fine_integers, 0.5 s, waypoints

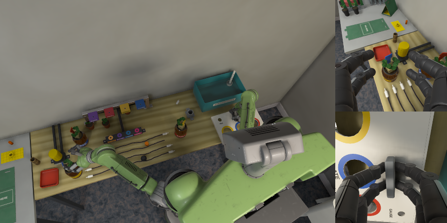R 375 -435 60, 0 0 -100, 98 -18 0, 7, tips 18 -12 146, 18 12 145, -18 11 146, -18 -12 146. L 524 544 282, 48 66 -57, 81 -59 0, 57, tips 18 37 147, 18 -37 147, -18 -37 147, -18 37 147. Base. Camera -3 323 1446, 40 -25 -88, -49 -87 2
37539,-43459,5988,-24085,-20136,-75,737,1845,-1184,14591,1842,1153,14539,-1842,1143,14571,-1842,-1190,14641,52418,54418,28203,-21956,-11207,-11441,5730,1842,3674,14675,1842,-3657,14671,-1842,-3657,14671,-1842,3655,14671,0,0,0

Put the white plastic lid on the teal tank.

43016,-43717,16605,-24102,-19982,55,0,1844,1438,13027,1842,-2424,12218,-1842,-2457,12272,-1842,2592,12159,52384,54481,28179,-21969,-11218,-11435,5666,1842,3719,14699,1842,-3607,14691,-1842,-3607,14691,-1842,3605,14691,0,-9,0
